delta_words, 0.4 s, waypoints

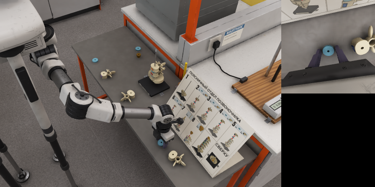R 108 1158 709, 0 100 0, 55 0 -83, 46. Base. Camera 1171, 0 75 66, 100 -1 0

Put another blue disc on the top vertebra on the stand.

R right 0 close 6 B500500500
